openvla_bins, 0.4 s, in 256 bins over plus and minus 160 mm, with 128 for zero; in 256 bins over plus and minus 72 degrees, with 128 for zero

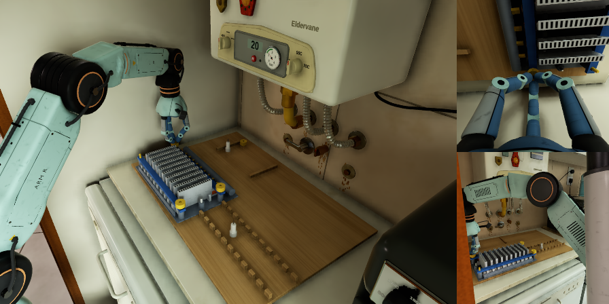R -176 -46 1016, 0 86 50, -100 0 -1, 4, tips 0 -10 146, 9 6 146, -8 6 146. Base. Camera 580, 1 -85 -53

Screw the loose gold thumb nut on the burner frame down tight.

128 128 128 127 200 169 11 128 128 128 128 128 128 128 128 129 128 128 128
